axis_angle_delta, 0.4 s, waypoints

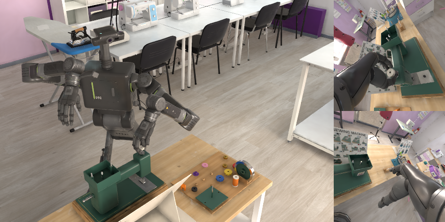R 504 10 460, 0 0 -100, 100 0 0, 96, tips 15 -12 123, 21 106 124, 4 106 125, -13 107 122, -28 104 102. L 459 294 285, 0 0 -100, -92 40 0, 30, tips 16 -25 124, 24 -70 126, 6 -69 125, -10 -43 56, -22 -41 51. Base. Camera 1722 621 1280, -84 -14 -52, -16 99 -1

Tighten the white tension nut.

right position: 0.0 0.0 -0.1; rotation: -0.88 -0.45 0.16 0.2; thumb: 0.0 0.0 0.0
left position: 0.1 -0.5 0.0; gripper: 3.0; thumb: -0.1 0.1 0.0; index: 0.0 0.0 0.0; middle: 0.0 0.0 0.0; ring: 0.0 0.3 0.7; little: 0.0 0.2 0.4
base: 0.0 0.0 0.0
